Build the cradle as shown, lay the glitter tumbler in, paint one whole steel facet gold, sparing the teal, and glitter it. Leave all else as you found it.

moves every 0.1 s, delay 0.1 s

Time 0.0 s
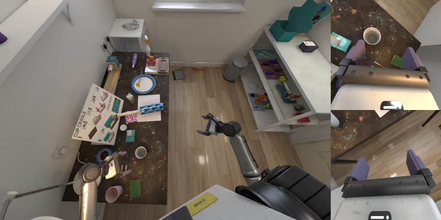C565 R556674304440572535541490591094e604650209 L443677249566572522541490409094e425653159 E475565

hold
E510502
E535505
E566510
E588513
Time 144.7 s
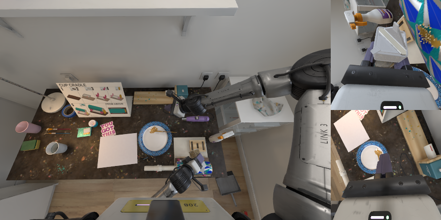C569 R500646306431570517524500597000e592559292 L545672244567561543453579462045e452657173 E500569

L499498503474497488500
L500499503476497489500
L500498503482497492500
L500499501489498495500
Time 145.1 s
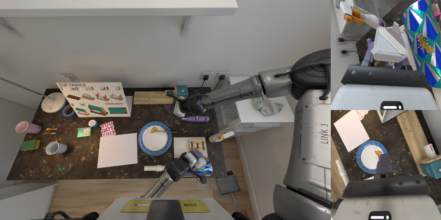C569 R500646307431570517524500597000e592558292 L544671245575561525467567434045e454658176 E500569

L500500500495499498500
L500500501498500499500
L500500500
L500500500
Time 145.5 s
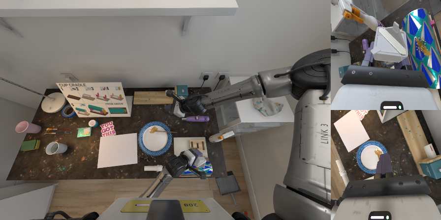C569 R500646306431570517524500597000e592558292 L544671246577560521470563428045e455658176 E500569

hold
hold
hold
hold
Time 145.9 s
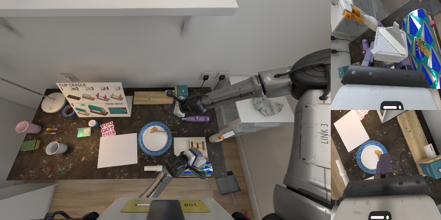C569 R500646306431570517524500597000e592558292 L544671246577560521470563429045e455658176 E500569

hold
hold
hold
hold
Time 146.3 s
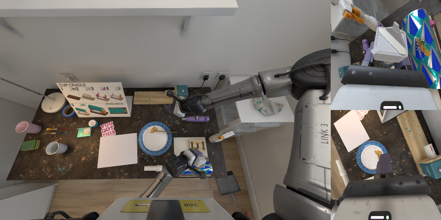C569 R500646306431570517524500597000e592558292 L544671246577560521470563429044e455658176 E500569

L494500504498498499500
L487500510496496497500
L476499519493493494500e485503505
L467499527491490491500
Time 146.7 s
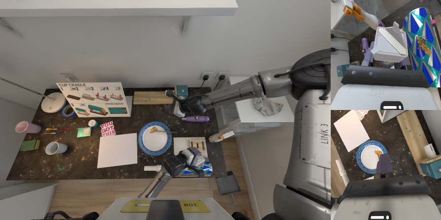C569 R500646306431570517524500597000e592558292 L542671247578559521473562426044e453658176 E500569

L461499532489488490500
L459500532488487489500
L459499533488487489500
L458500534488487490500
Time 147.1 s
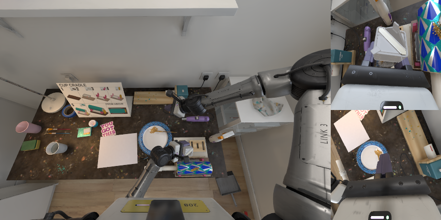C569 R500646306431570517524500597000e592559292 L525671261582550527497550414045e444660179 E500569

L458499534489487490500
L458499533489487489500
L458500533488487489500
L458499534488487489500
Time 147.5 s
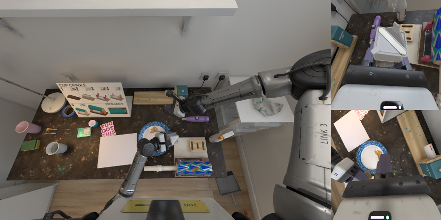C569 R500646306431570517524500597000e592559292 L509671273584543533517536408045e440661182 E500569

R498499498500502499500 L458499534488487490500
R494499495499504498500 L458500533488487490500
R488497491498508496500 L459500532489487490500
R483496488498511495500 L463500530490488491500
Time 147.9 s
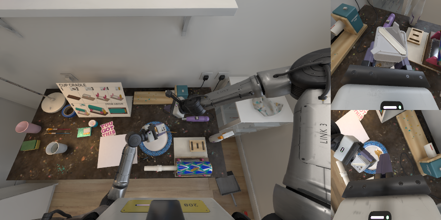C569 R499646305433571519527500596000e591558293 L492671286583537542538516409045e436662188 E500569

R481496485497513494500e473494508 L472500522492492493500
R481496484497514494500 L482500514495495495500
R482496484497513494500 L491499507498497498500
R483496485498512494500 L497500503
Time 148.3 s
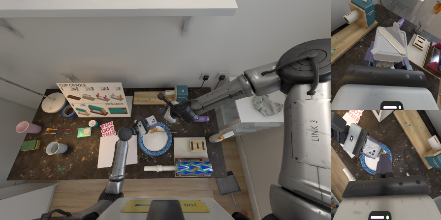C568 R489644298443577527544501590000e578555293 L477670294582533547549501413044e431662191 E500569

R487497489498509495500 L499500501499499500500
R492499493499506497500
R497500497 L500500500500500500500
R499500498 L501500500
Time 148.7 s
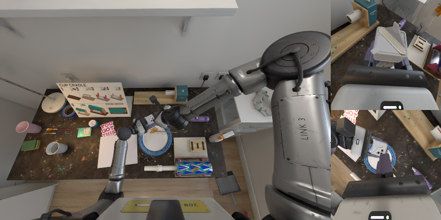C568 R484643293452582533556500583000e567553295 L476670295581533548551499414044e431662192 E500569

R500500500500500500500
hold
R500500500
hold
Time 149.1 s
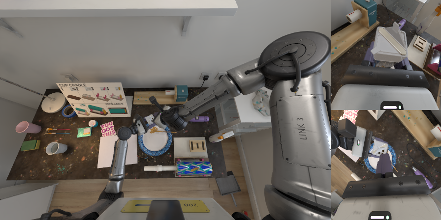C568 R484643293453582533556500583000e566553295 L476670295581533548551500414044e431662192 E500569

hold
R493500502
R486501504
R479502506
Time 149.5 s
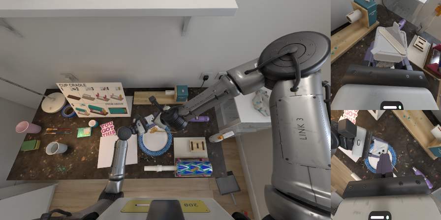C568 R483643293453582533556500583000e566553295 L476670295581533548551500414044e431662192 E500569

R477503507
R477503507
R478503506
R483503504
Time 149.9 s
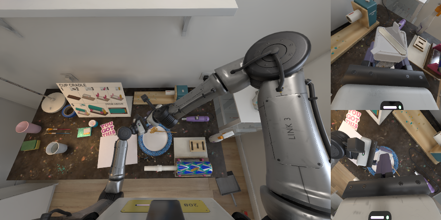C568 R474644296453582533556500583000e557554296 L476670295581533548551500414044e431662192 E500569

R488504503
R493507502
R497509501
R501508500
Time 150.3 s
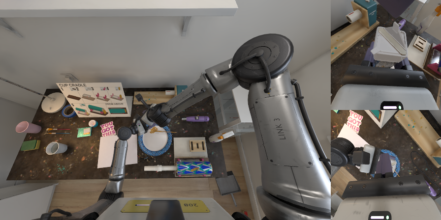C568 R468647297453582533556500583000e551557296 L476670295581533548551500414044e431662192 E500569

R505506499
R508503498
R510501497
R510502497
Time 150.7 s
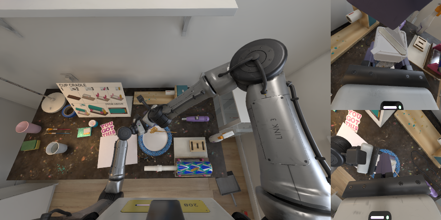C568 R470649297452582533556500583000e554558296 L476670295581533548551500414044e431662192 E500569

R510505498
R509507498
R507508498
R505508499
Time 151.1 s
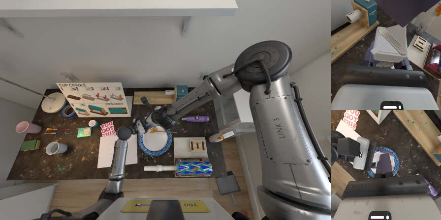C568 R474650296453582533556500583000e556560297 L476670295581533548551500414044e431662192 E500569

R503508499
R501506500
R500505500
hold
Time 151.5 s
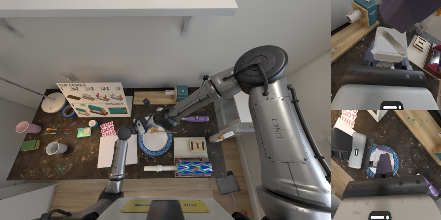C568 R475653295453582533556500583000e557563297 L476670295581533548551500414044e431662192 E500569

hold
R504496499
R509491498501500501500
R515487497501500502500
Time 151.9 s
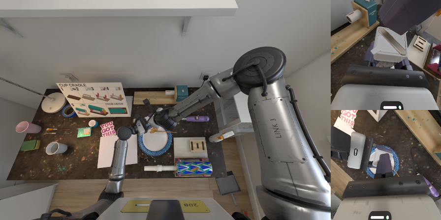C568 R476653295452582533556500583000e559562297 L476670295581533548551500414044e431662192 E500569

R517486496501500503500
R516487496501500503500
R512489497501500502500
R507494498501500501500
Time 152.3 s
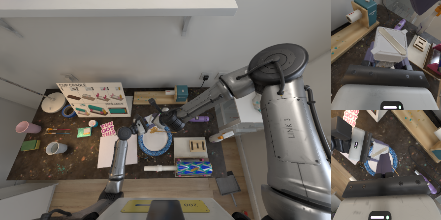C568 R483647294449579534556500583000e568560295 L476670295581533548551500414044e431662192 E500569

hold
hold
hold
R507499502501501501540 L493504501500498500500
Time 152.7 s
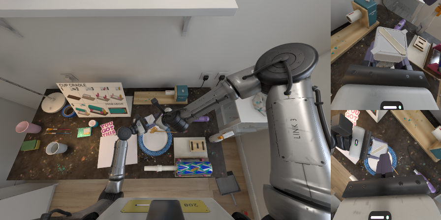C568 R484646293449579535556500583000e569560295 L476670295581533548551500414044e431662192 E500569

R517498504502503502500 L484508501500495499500
R533497508504506505500 L469516502500490499500
R545496511506508507500 L457522503501486499500
R554496513507510508500e574527473 L450526504501484499500
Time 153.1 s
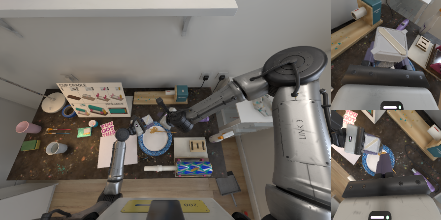C568 R493645296447574541561499579004e585564291 L467675296577532556559499419044e430662187 E500569

R556496513508510509500e578532463 L448527504501484499500e498499492
R556496513508511509500e572528457 L446527504500483500500e497499491
R552495512508510508500 L446527504500483500500e498499494
R539496510506507506500 L450528504501484500500
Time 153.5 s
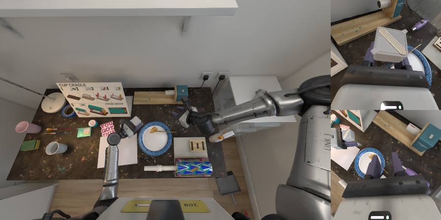C569 R518644303446563556572499570040e617574278 L448686299561531573577499436044e432661185 E500569

R525498507504504504500 L457529503501487499500
R512499504502502502500 L467530503500489499500
L475529502500492500500
L483527502500494500500
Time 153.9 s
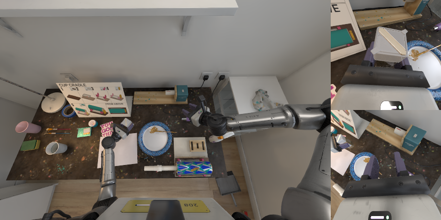C569 R528643305446557562575500566040e623576272 L433696300549529582586499449044e432661186 E500569

L488523501500496500500
L493517501
L497512500
L499508500
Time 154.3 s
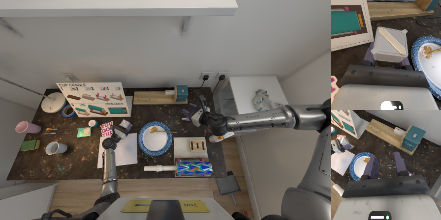C569 R528643305446557562575500566040e623576272 L427707300544529585589499454044e433662190 E500569

L500504500
L500502500
hold
hold
L500502500500500500521
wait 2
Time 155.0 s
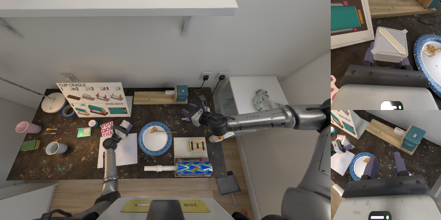C569 R528643305446557562575500566040e623576272 L427708300544530585589499454044e433662191 E500569

hold
L500500500500500499500
hold
hold
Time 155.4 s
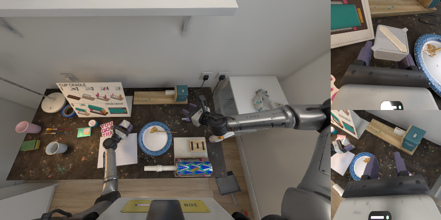C569 R528643305446557562575500566040e623576272 L427708300544530585589499454065e433662191 E500569

hold
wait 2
L499499497
L497498494
L494496489
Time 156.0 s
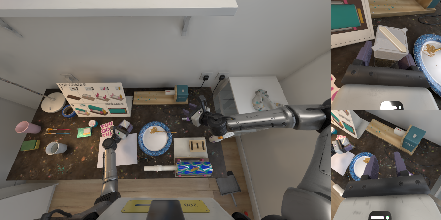C569 R528643305446557562575500566040e623576272 L427708300544529585589499454065e433662190 E500569

L492493485
L491488482
L491483481
L492475480
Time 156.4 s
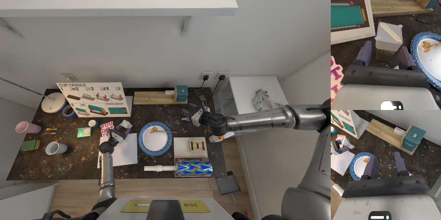C569 R528643305446557562575500566040e623576272 L423703292544530585589499454065e431660182 E500569

L493467477
L494460474
L495456472
L496455472
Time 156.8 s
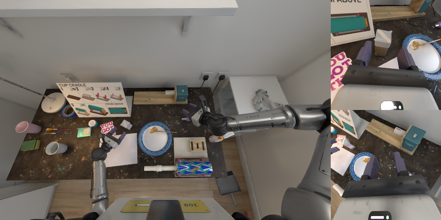C569 R528643305446557562575500566040e623576272 L421688282544530585589499454065e428655168 E500569

L497458474
L498468480
L499479488
L500490495
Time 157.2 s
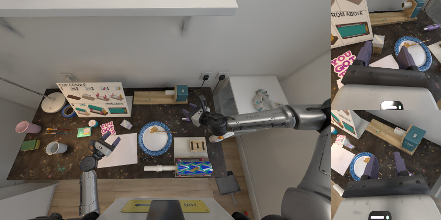C569 R528643305446557562575500566040e623576272 L420674273544530585589499454065e427650158 E500569

L500496499
hold
hold
hold
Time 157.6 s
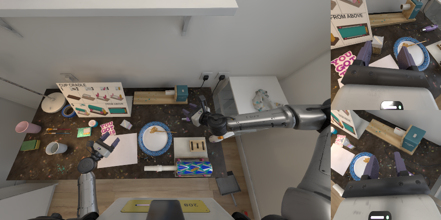C569 R528643305446557562575500566040e623576272 L420673273544530585589499454065e427649157 E500569

hold
hold
hold
hold
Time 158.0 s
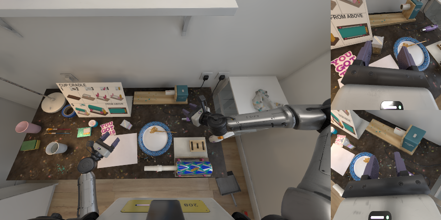C569 R528643305446557562575500566040e623576272 L420673273544529585589499454065e427649157 E500569

hold
hold
hold
hold
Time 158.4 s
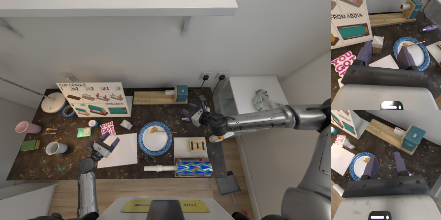C569 R528643305446557562575500566040e623576272 L420673273544529585589499454065e427649157 E500569

done
